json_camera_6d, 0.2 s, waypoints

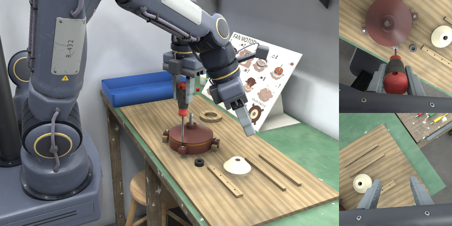R 175 25 789, 44 83 34, -8 41 -91, 52. L 38 -45 988, 0 91 41, 75 27 -60, 33. Base. Camera 568, 0 -91 -41
{"right": {"position": [0.175, 0.025, 0.789], "rotation": [0.894, -0.371, -0.250, -0.083, 0.411, -0.908], "gripper": 0.052}, "left": {"position": [0.038, -0.045, 0.988], "rotation": [0.659, -0.310, 0.685, 0.752, 0.269, -0.602], "gripper": 0.033}, "base": [0.000, 0.000, 0.000]}

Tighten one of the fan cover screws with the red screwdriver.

{"right": {"position": [0.175, 0.024, 0.789], "rotation": [0.894, -0.372, -0.249, -0.083, 0.409, -0.909], "gripper": 0.052}, "left": {"position": [0.038, -0.043, 0.990], "rotation": [0.950, -0.131, 0.284, 0.313, 0.390, -0.866], "gripper": 0.001}, "base": [0.000, 0.000, 0.000]}
